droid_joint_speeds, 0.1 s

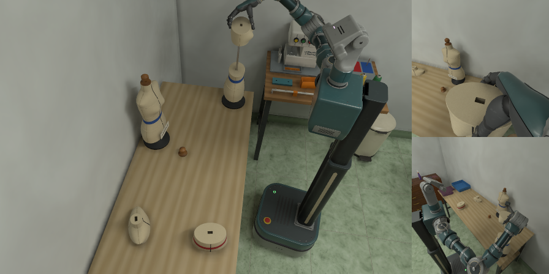R joints 85 71 -48 87 112 -85 23, 518 -303 1299, -13 57 -81, 98 19 -2, 96, tips -1 -9 121, 22 101 123, 3 102 124, -15 101 120, -29 119 90. Torso joints 761. Base. Camera 221 1030 2113, 21 -59 -78, -94 -34 0

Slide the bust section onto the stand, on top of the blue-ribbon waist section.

[-0.12, 0.03, -0.01, 0.03, 0.00, 0.11, -0.06, 0.16, 0.000, 0.000, 0.000, 0.000, 0.000, 0.000, 0.000, 0.000, 0.000, 0.000, 0.000, 0.000, 0.000, 0.000, 0.000, 0.001, 0.000, 0.000, 0.00]
